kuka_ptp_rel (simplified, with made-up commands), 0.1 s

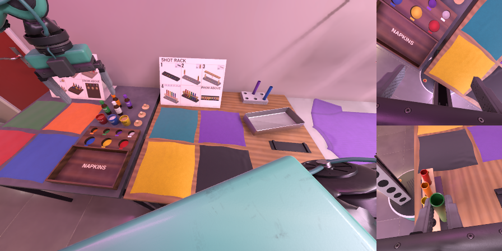R joints 37 144 -103 113 -8 73 -148, 70 -562 1016, 35 69 -64, 89 -45 1, 19. L joints 118 37 -93 105 -65 97 -111, 514 138 1193, 0 0 -100, 0 -100 0, 110. Torso joints 633. Base. Camera 125 -29 1419, 60 -22 -77, -35 -94 0

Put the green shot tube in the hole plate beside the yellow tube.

R: PTP_REL {A1 0.21, A2 0.46, A3 -1.21, A4 0.27, A5 -0.45, A6 0.00, A7 -0.91}
R: GRIP(15.3)
L: PTP_REL {A1 0.01, A2 -0.07, A3 0.01, A4 -0.09, A5 0.02, A6 0.04, A7 -0.02}
